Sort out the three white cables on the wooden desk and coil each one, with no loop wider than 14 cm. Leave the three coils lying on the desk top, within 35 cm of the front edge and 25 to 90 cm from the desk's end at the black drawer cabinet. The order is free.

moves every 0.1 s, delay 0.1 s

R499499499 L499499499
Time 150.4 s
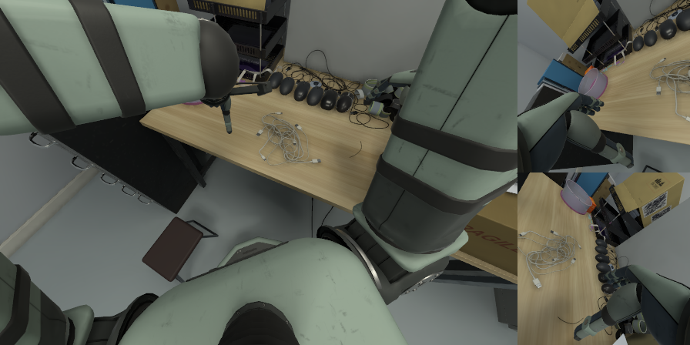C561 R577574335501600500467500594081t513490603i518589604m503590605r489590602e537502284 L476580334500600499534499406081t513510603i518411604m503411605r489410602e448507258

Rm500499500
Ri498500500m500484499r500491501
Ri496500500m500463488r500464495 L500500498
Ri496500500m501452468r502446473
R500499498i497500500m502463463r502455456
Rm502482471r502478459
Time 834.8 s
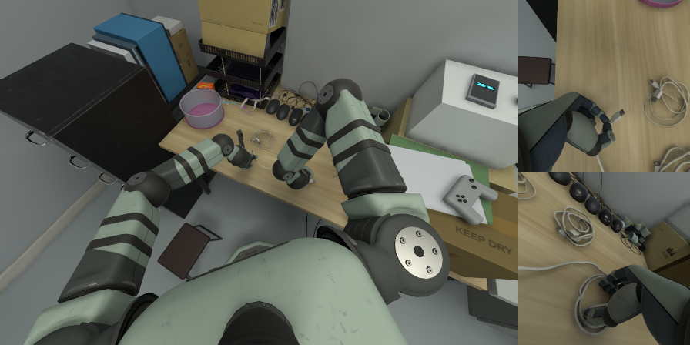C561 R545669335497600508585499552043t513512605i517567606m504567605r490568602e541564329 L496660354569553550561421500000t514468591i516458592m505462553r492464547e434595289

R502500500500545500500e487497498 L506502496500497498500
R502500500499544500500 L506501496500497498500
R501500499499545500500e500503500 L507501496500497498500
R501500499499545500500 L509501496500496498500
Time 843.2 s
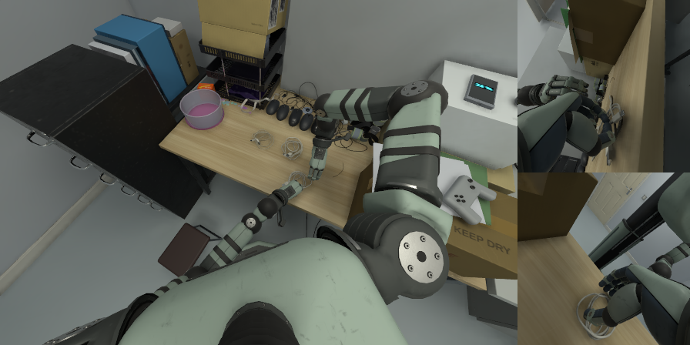C561 R557652334508600496469499405043t513511605i517567606m504567605r490568602e579561322 L536667323519582554418543463000t514469591i517458592m505462553r492464547e456642238

R499499499
hold
R504501501500503500500
R513506505500511500500
R520510508500517500500 L500500499
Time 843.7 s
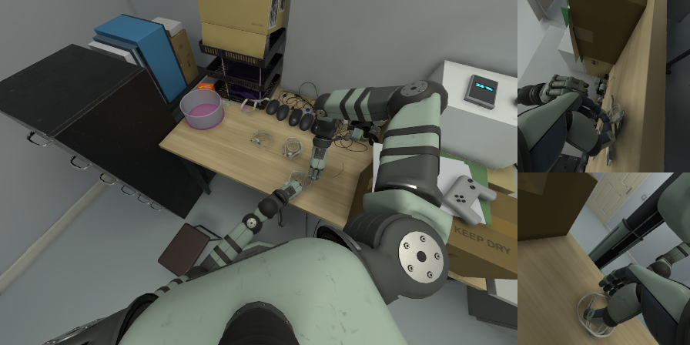C561 R559652335508600496466499406043t513511605i517567606m504567605r490568602e580562322 L536667323519582554418543462000t514469591i517458592m505462553r492464547e456642239

R521512508500517500500
R518514506500514500500 L500500499
R513516504501511500500 L499500499
R508517502501507500500 L498500499499500500500
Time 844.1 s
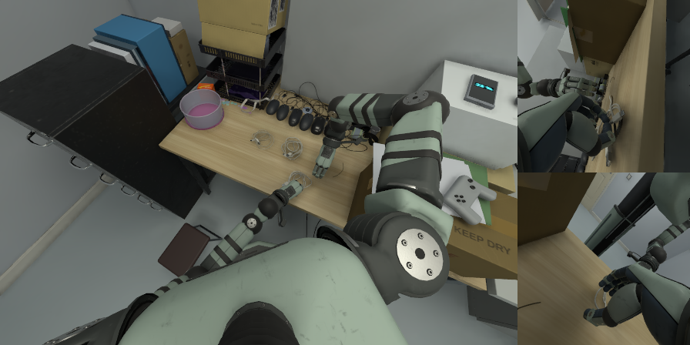C561 R567658338506600494445498417043t513511605i517567606m504567605r490568602e584567320 L536667323519582554418543463000t514469591i517458592m505462553r492464547e456642238

R504519500500503500500 L498500499
R501520499500501500500 L499500499499499500500
R498517498
R495511496 L500500499499500500500
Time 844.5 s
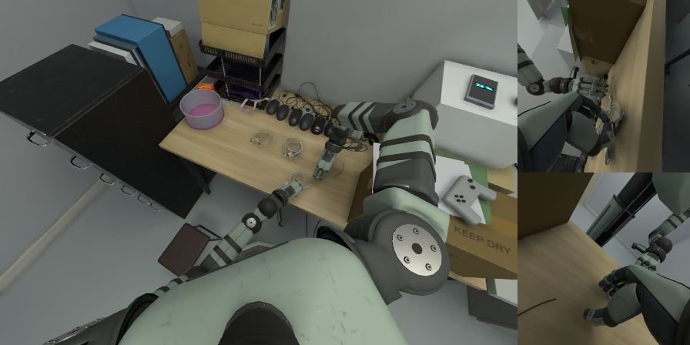C561 R569667338506600493441498419043t513511605i517567606m504567605r490568602e582573321 L536667323518583553418543461000t514469591i517458592m505462553r492464547e456642238

R491504494 L499500499499500500500
R488500494
R487498494 L499500499499499500500
R489499495 L499500499498499500500e498499506
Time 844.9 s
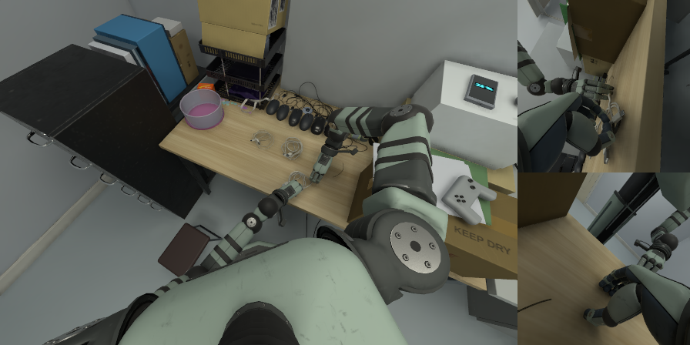C561 R565669337506600494441499419043t513511605i517567606m504567605r490568602e583573320 L536668323518583552418542461000t514469591i517458592m505462553r492464547e456642239

hold
R498499498
L499500499
hold
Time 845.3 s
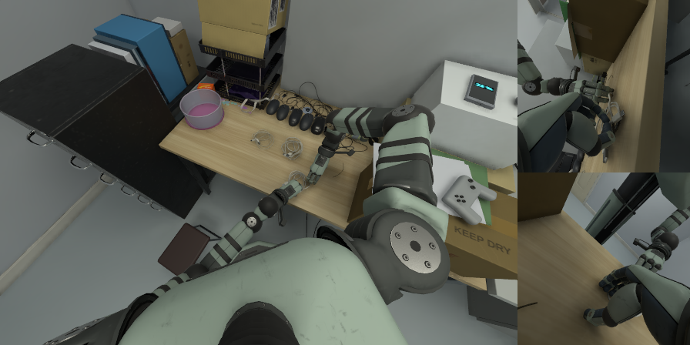C561 R563669336506600494441499419043t513511605i517567606m504567605r490568602e583573320 L536668323518584551419541459000t514469591i517458592m505462553r492464547e455641240

hold
R498499498
R497500498 Lt501495497i500504497m500501501r500501501
R496500498 Lt501502499i499495499m500502505r500502505
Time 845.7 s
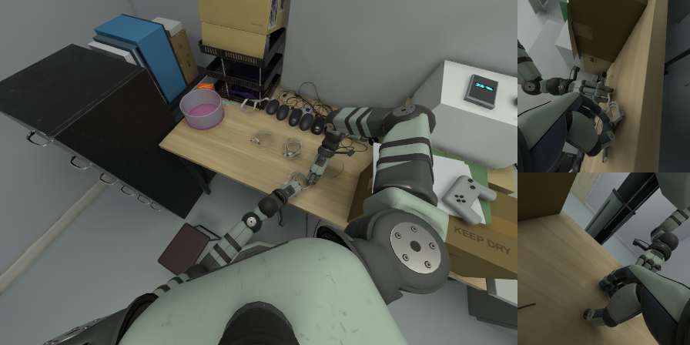C561 R563669336506600494441498419043t513511605i517567606m504567605r490568602e583573320 L536668323518584551419541459000t513469591i517458592m505462553r492464547e455641240

R495499498 Lt501509500i498486500m500500506r500501506
R495499498 Lt501511500i498484500m500501508r500500506
R496499498 Lr500501504
Li499495500r500501503
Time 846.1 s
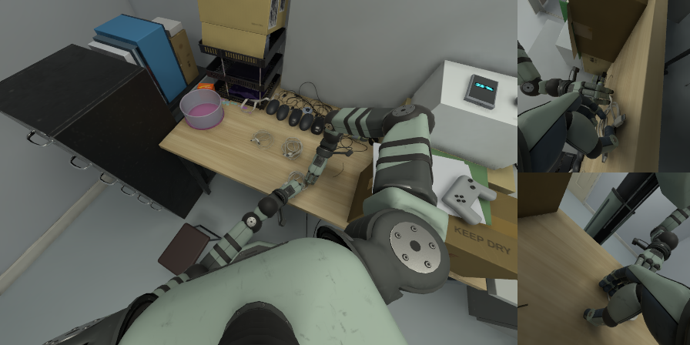C561 R561669335506600494441498419043t513511605i517567606m504567605r490568602e583574320 L536668323518584551419541459012t514478591i514443591m506464561r492465554e455641240

hold
hold
hold
hold
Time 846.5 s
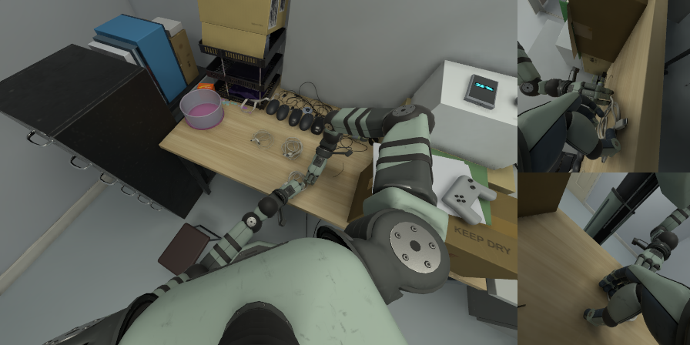C561 R561669335506600494441498419043t513511605i517567606m504567605r490568602e583574320 L536668323518584551419541459014t514479591i514442591m506464562r492466555e455641240

hold
hold
L499500497499500501500
L497500496498500501500e505500495
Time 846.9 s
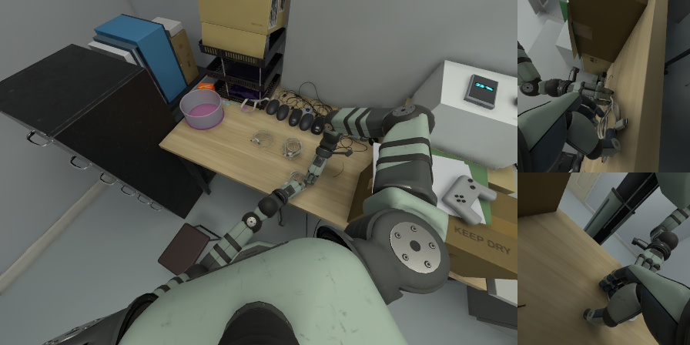C561 R561669335506600494441498419043t513511605i517567606m504567605r490568602e583574320 L536668323517585550418541459014t514480591i514442591m506464562r492466555e455641240

L496500494498499501500e507501491
L496499493498499501500e505501491
L495499493e500502494
R499498499 L494498493500501500500e497502495
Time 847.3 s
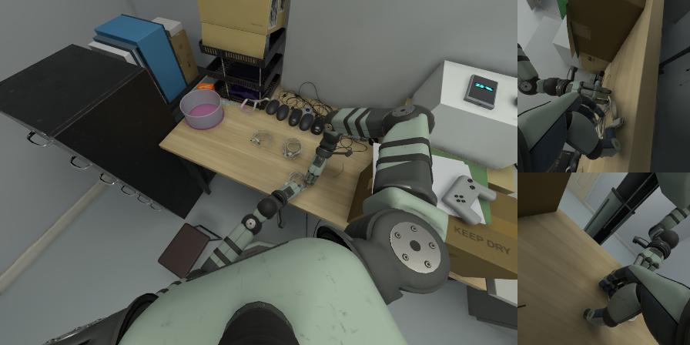C561 R561669335506600494441498419043t513511605i517567606m504567605r490568602e583574320 L534668321515586548418538457014t514480591i514442591m506464562r492466555e456642236

R502494499500498500500 L493499492e494502495
R506489498500495500500 L493498491500501500500
R506482496501493500500 L492495492500502500500
R504477494500493500500 L491491493501503500500
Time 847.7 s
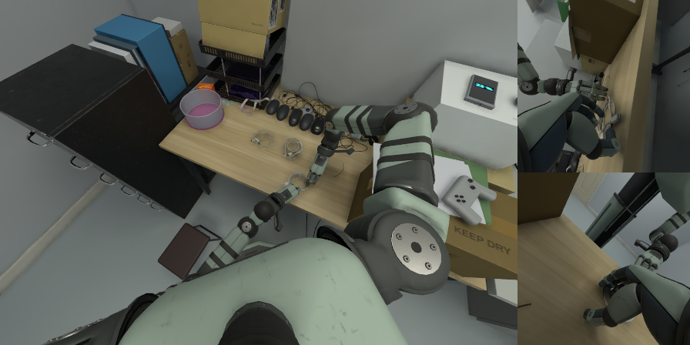C561 R563665335506600495446499416043t513511605i517567606m504567605r490568602e584570320 L531667317516586548417538459014t514480591i514442591m506464562r492466555e453643233

R503475492500492499500 L490487493502504499500
R502475490500490499500 L488485493502505499500
R502477487500488500500 L487484494502506499500
R502480485500488500500 L486483496503506500500
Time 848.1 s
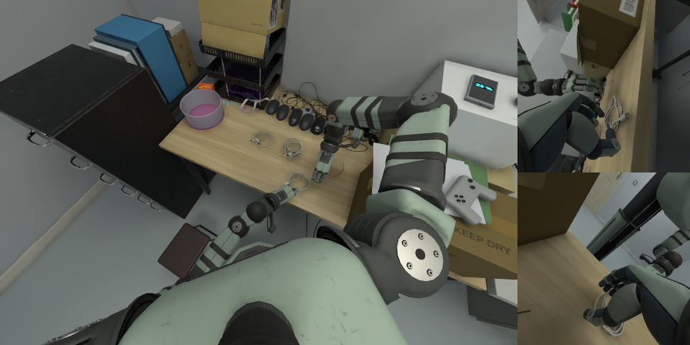C561 R564656332507600495457499410043t513511605i517567606m504567605r490568602e585565319 L527662315520585549415540465014t514480591i514442591m506464562r492466555e449644232

R501488489500492500500e500488498 L486481497503507499500e490499504
R500495495e497494501 L486482497503508499500e499500501
L491489498502506499500e504500499
hold
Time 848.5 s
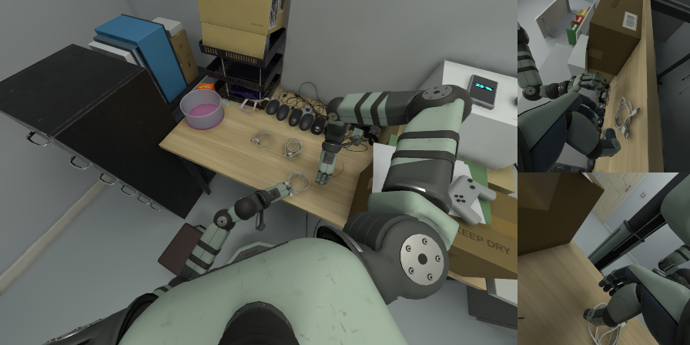C561 R564652329507600496466499406043t513511605i517567606m504567605r490568602e587560318 L522655314526582550412542476014t514480591i514442591m506464562r492466555e446644233

hold
hold
R495498498500498500500 L500498504502509502500t500501499i500498500e505498514
R492498497500496500500 L501496510505517504500t499505500i499495500e508494530
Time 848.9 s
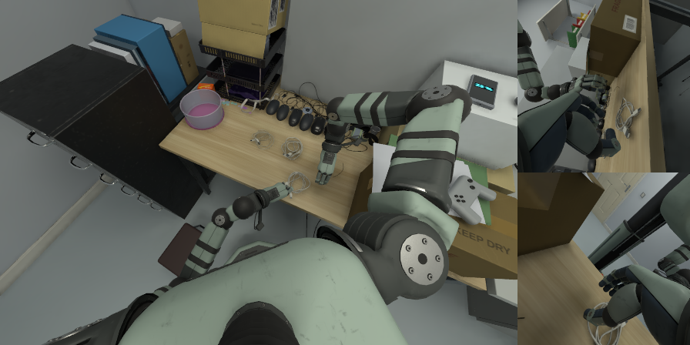C561 R564652329507600496466499406043t513511605i517567606m504567605r490568602e586560318 L522655315528582550411541482014t514480591i514442591m506464562r492466555e447643235

R490498498500495500500 L501495512506521505500t499509501i499491500e505489539
R489499497501495500500 L499495512505521505500t498509501i498489501e499485544
R487499496503492500500 L498494512504521506500t499511504i499489504e495481547
R485499495505488501500 L497494512504521507500t499511508i499489508e491475550
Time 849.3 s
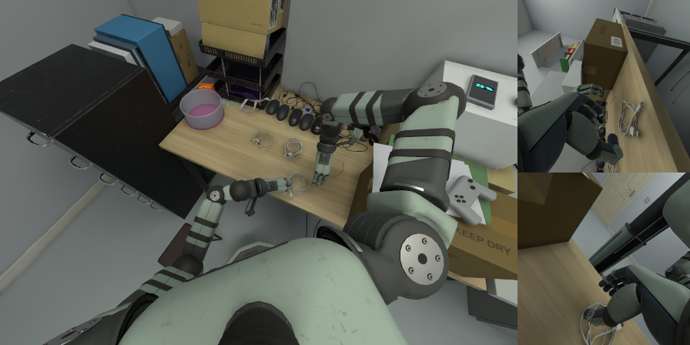C561 R559651328508600498475500403043t513511605i517567606m504567605r490568602e584559319 L522653321536581547407534513030t513489592i513431593m506464562r492466555e447637252

R483499494505486502500 L496494512505519510500t500512511i500489511e488470549
R482501493505486502500 L494494513506518513500t502512510i500489510e487465548
R480502493506487502500 L492494513507515516500t503512505i501491505e489462544
R479502493506487502500 L490493513509513519500t501509501i501493501e492461539
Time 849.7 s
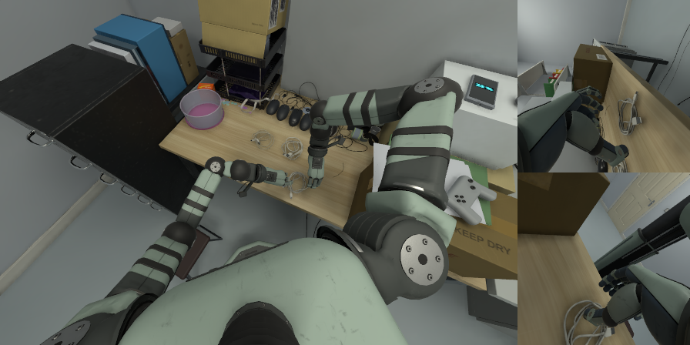C561 R552652326504600508495508400043t513511605i517567606m504567605r490568602e581558320 L520651326532583545409514540053t514505604i512415605m506464562r492466555e442624271

R479502492506487502500 L489494513511513519500t499505499i501496499e493461533
R479502491506486502500 L487494512513512518500t498503499i500497499e495464527
R479503491506486502500 L485494512513512517500e494466522
R480503491505486502500 L484495511513513516500e496470518
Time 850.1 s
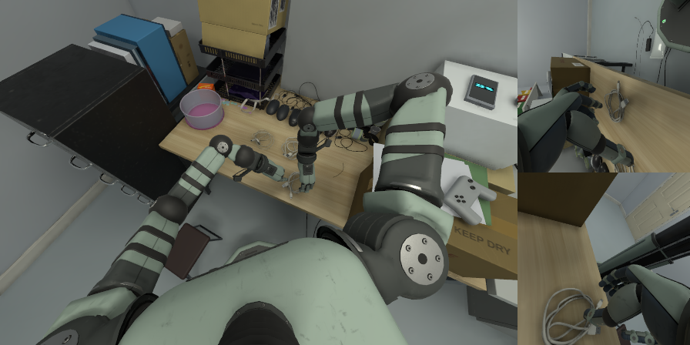C561 R544653324500599516513516402043t513511605i517567606m504567605r490568602e577557322 L515650332520582553417485554060t513510603i513411604m506464562r492466555e440612281

R480503491505486504500 L483495511514514515500
R481503490506486505500 L482494510514514513500
R481504489506486505500 L481495509514513512500
R480505488505486506500 L481495508513513510500
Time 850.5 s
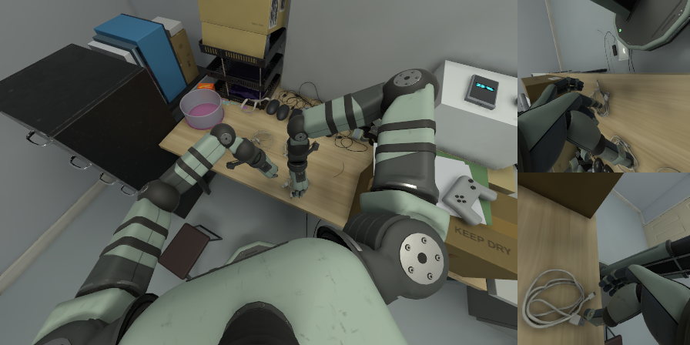C561 R534655320489597524534526410043t513511605i517567606m504567605r490568602e571557324 L507647338515572567438454563061t513511603i513411604m506464562r492466555e436600287

R480505488505486506500 L481495508512512509500
R483506489505486505500 L481495507511512508500e485485503
R487506491505486505500 L481496506510512508500e484485502
R491506493505487505500 L481495505509512507500e486488501
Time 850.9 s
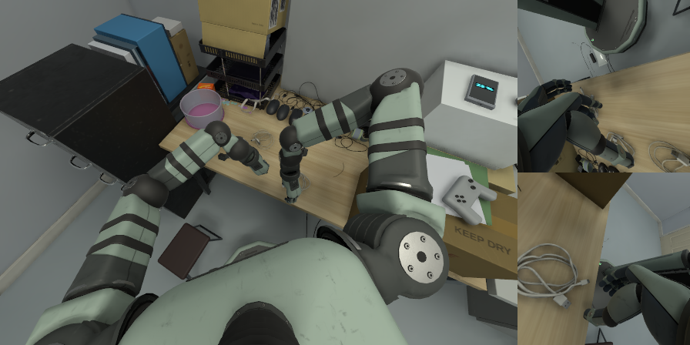C561 R527658316478594526548534419043t513511605i517567606m504567605r490568602e567557326 L500645341519564575454439564061t513511603i513411604m506464562r492466555e432596288

R494507496503492504500 L481495504508511507500e486488500
R496508498501497501500 L482496504507510507500e487484501
R497509499 L489497502504506505500
R498509498500500500500
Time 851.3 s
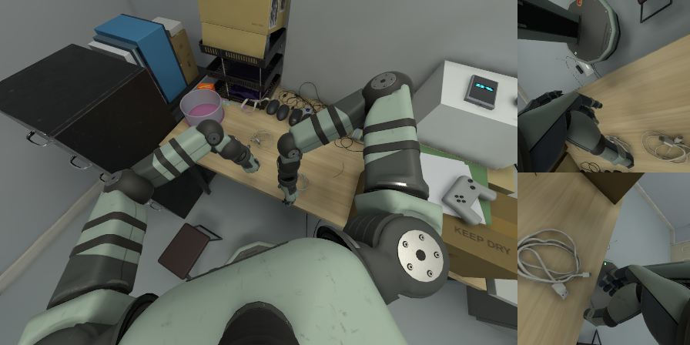C561 R525661315472592527555539426043t513511605i517567606m504567605r490568602e564560327 L493644344525557578471428563061t513511603i513411604m506464562r492466555e426591288

R499505499
R500501499
hold
hold
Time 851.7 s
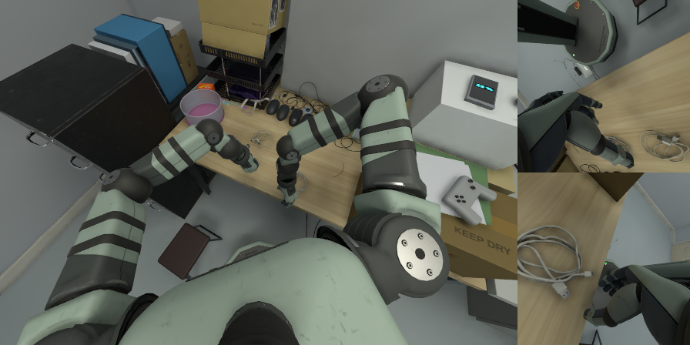C561 R525663315471592527555539426043t513511605i517567606m504567605r490568602e563561327 L492644344525557578472427563061t513511603i513411604m506464562r492466555e425590288

R500503502
R502507506
R503507506
R504505504
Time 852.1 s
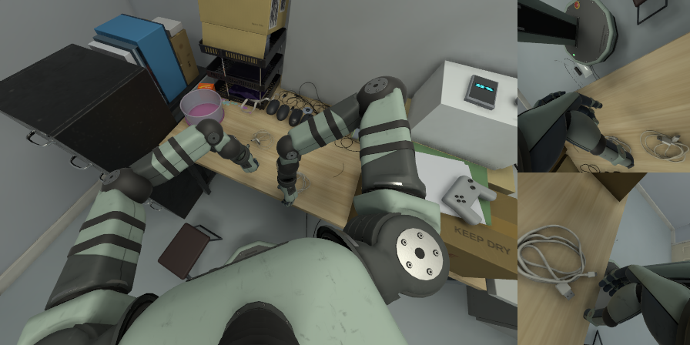C561 R525666317471592527555539426043t513511605i517567606m504567605r490568602e564563327 L493644344525558578472427563061t513511603i513411604m506464562r492466555e425590288

R506502502
R507500501
R508499501
R509499501
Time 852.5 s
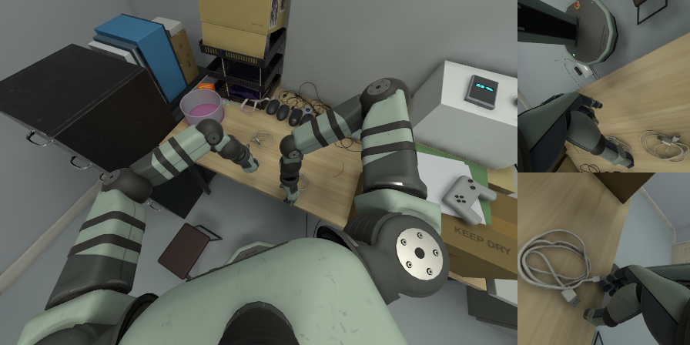C561 R528666318471592527555539426043t513511605i517567606m504567605r490568602e565563327 L493644344525557578472427563061t513511603i513411604m506464562r492466555e425590288

R508499501
R508500501
R507500501
R506499501
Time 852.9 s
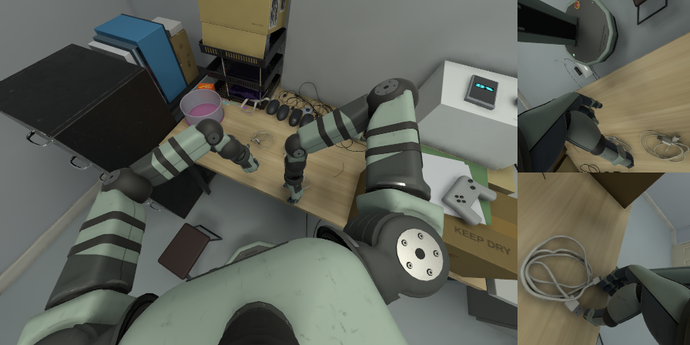C561 R532667319471592527555539426043t513511605i517567606m504567605r490568602e569562326 L492644344525557578472427563061t513511603i513411604m506464562r492466555e425590288

R504499500
hold
hold
hold
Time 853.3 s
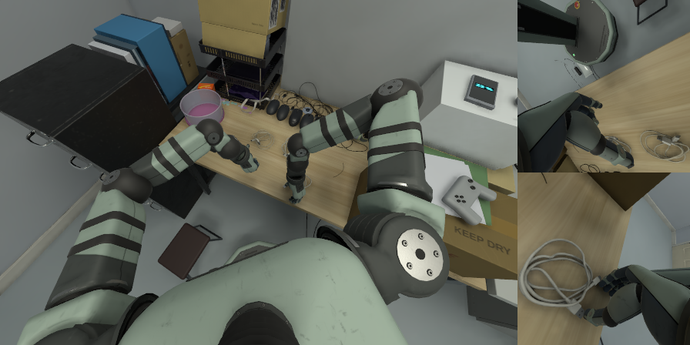C561 R533667320471592527554539426043t513511605i517567606m504567605r490568602e570562325 L492644344525557578472427563061t513511603i513411604m506464562r492466555e425590288

hold
Rt500497500i500504500m499504501r500503500
R499499498t500493500i500507500m499507501r500507500
R498499497t500490500i500510500m500510500r500510500
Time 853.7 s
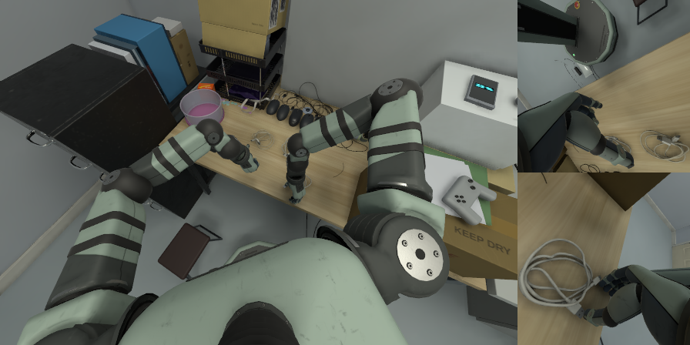C561 R533666319471592527554539426048t513509605i517570606m503570606r490570602e570562325 L492644344525557578472427563061t513511603i513411604m506464562r492466555e425590288

R497498497t500488500i500511500m500511500r500511500
R497497496t500488500i500512500m500512500r500511500
R497494495t500488499i501515498m500512500r500511500
R499487495t500491498i501514496m500510499r500509500
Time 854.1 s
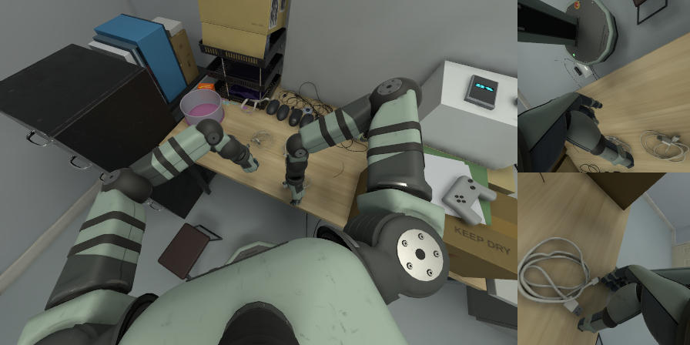C561 R532665318471592527555539426077t512494605i517585606m503584606r490584602e570562326 L492644344525557578472427563061t513511603i513411604m506464562r492466555e425590288

R501478495i500506498r500506500
R503473494500501499500i500501500e510486494
R504471494500503498500t500499500m500501500
R507471494499506497500
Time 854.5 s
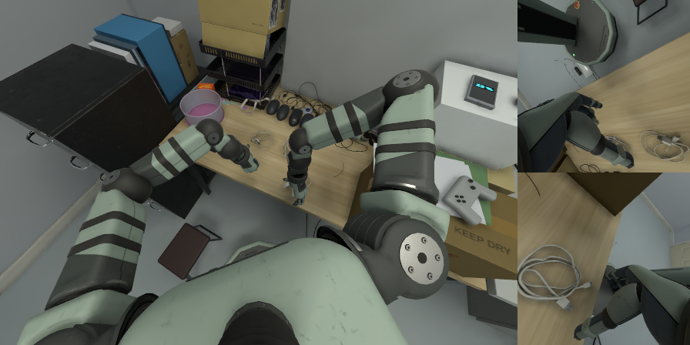C561 R533655316473592528553538425081t512489603i518590604m503590605r490590602e574555323 L492644344525557578472427563061t513511603i513411604m506464562r492466555e425590288

R511472495497507496500
R515474495497508495500
R517475496497508495500
R518477497497509495500
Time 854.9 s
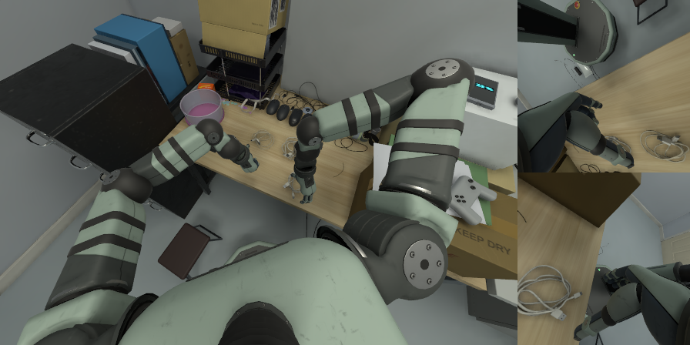C561 R538645315480594527547533418081t512490603i518590604m503590605r490590602e578550320 L492644344525557578472427563061t513511603i513411604m506464562r492466555e425590288

R518478497497509495500
R520480499497510495500e514487487
R520482500497510496500e510485487
R513489500e505489491
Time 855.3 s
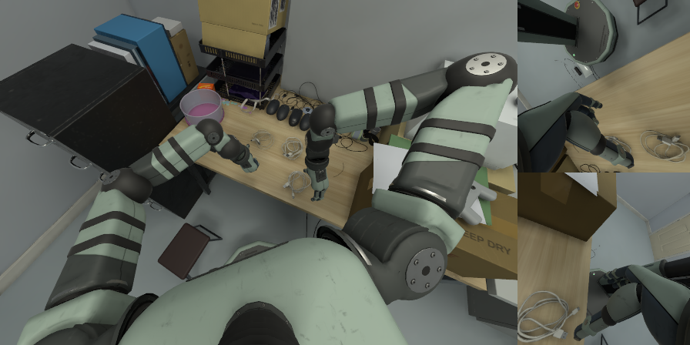C561 R547636314490597524537526411081t512490603i518590604m503590605r490590602e585545314 L492644344525557578472427563061t513511603i513411604m506464562r492466555e425590288

hold
hold
hold
hold
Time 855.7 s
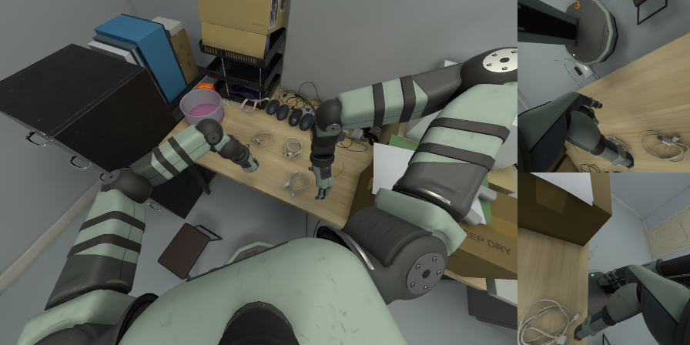C561 R549634314492597523535525409081t512490603i518590604m503590605r490590602e587542311 L492643344525558578472427563061t513511603i513411604m506464562r492466555e425590288

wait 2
R499499498500501500500
hold
R499499499500500500500
R500499499
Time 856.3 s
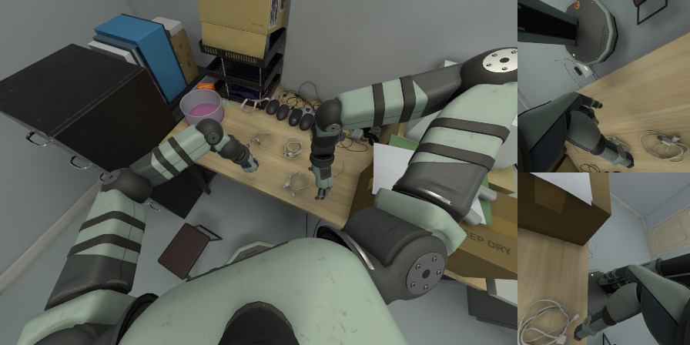C561 R549634314492597523534525409081t512490603i518590604m503590605r490590602e587542311 L492643344525557578472427563061t513511603i513411604m506464562r492466555e425589288

hold
hold
hold
hold
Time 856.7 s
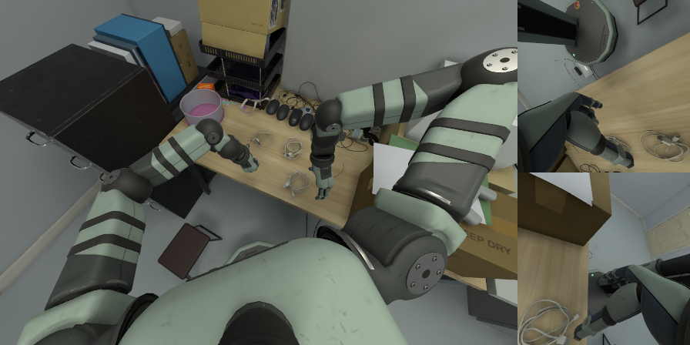C561 R549634314492597523534525409081t512490603i518590604m503590605r490590602e587542311 L492643344525557578472427563061t513511603i513411604m506464562r492466555e425589288

hold
hold
hold
hold
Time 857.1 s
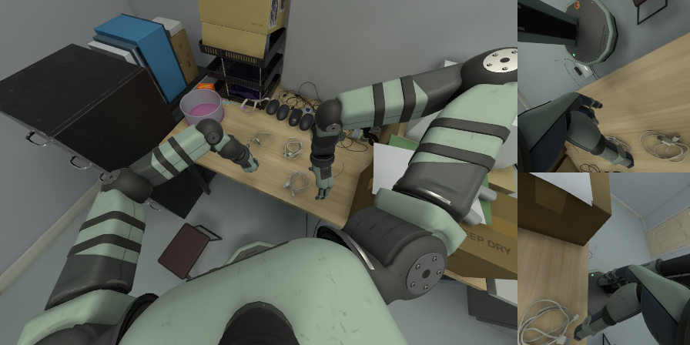C561 R549634314492597523534525409081t512490603i518590604m503590605r490590602e587542311 L492643344525557578472427563061t513511603i513411604m506464562r492466555e425589288

done
